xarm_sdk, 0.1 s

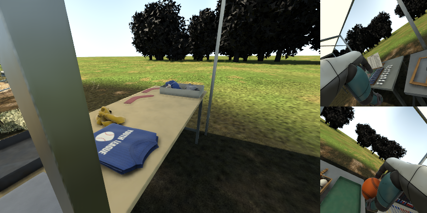R 635 -441 413, 46 -21 -86, 78 -37 51, 45, tips 21 13 153, 21 101 155, 9 56 79. L 637 444 410, 45 22 -87, -79 -37 -50, 50, tips 21 -10 153, 21 -106 154, 9 -54 93. Base. Camera 2264 1908 437, -21 91 -36, 98 22 -1
right.set_servo_cartesian([635.3, -440.6, 412.8, 149.7, -0.3, 64.8])
right.set_gripper_position(321)
right.move_thumb(20.8, 13.1, 153.3)
right.move_index(21.2, 100.8, 154.7)
right.move_middle(8.8, 56.1, 78.9)
left.set_servo_cartesian([636.6, 444.1, 410.2, -150.1, 0.3, -64.8])
left.set_gripper_position(358)
left.move_thumb(21.2, -9.8, 153.4)
left.move_index(21.0, -106.4, 154.4)
left.move_middle(8.7, -54.1, 92.6)
base.move(0.0, 0.0, 0.0)

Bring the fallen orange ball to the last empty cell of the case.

right.set_servo_cartesian([635.3, -440.2, 412.9, 149.7, -0.3, 64.8])
right.set_gripper_position(214)
right.move_thumb(21.4, 29.0, 152.3)
right.move_index(22.8, 85.9, 153.6)
left.set_servo_cartesian([636.9, 444.8, 409.9, -150.2, 0.3, -64.8])
base.move(59.5, -10.8, 0.9)
